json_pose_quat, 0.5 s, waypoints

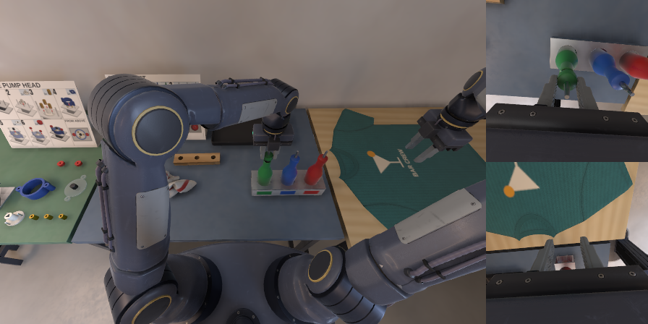R 402 -530 272, 0 0 -100, -100 0 0, 42. L 424 -87 229, 0 0 -100, 1 -100 0, 30. Base. Head 0 55. Camera 45 -2 733, 57 0 -82, 0 -100 0
{"right": {"position": [0.402, -0.530, 0.272], "rotation": [0.001, 0.708, -0.707, -0.001], "gripper": 0.042}, "left": {"position": [0.424, -0.087, 0.229], "rotation": [0.000, -1.000, -0.005, 0.001], "gripper": 0.030}, "base": [0.000, 0.000, 0.000], "head": [-0.001, 0.961]}

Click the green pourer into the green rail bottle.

{"right": {"position": [0.402, -0.529, 0.272]}, "left": {"position": [0.424, -0.087, 0.199], "rotation": [0.000, -1.000, -0.005, 0.003], "gripper": 0.000}, "head": [0.001, 0.960]}
